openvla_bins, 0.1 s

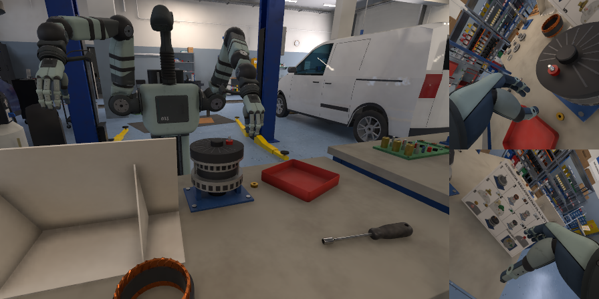R -442 -126 612, -1 94 33, 32 31 -89, 81, tips 13 -10 103, 18 89 104, 3 90 105, -11 90 102. L 82 -58 722, -1 95 32, -25 -31 92, 32, tips 12 -17 104, 20 -61 106, 5 -62 105, -9 -34 56. Base. Camera 384, 1 -95 -33

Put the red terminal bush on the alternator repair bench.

128 128 128 128 128 128 255 128 128 128 128 128 128 128 128 128 128 128 128 118 124 120 128 124 127 102 128 128 128 128 128 128 128 128 128 128 128 128 128 128 128
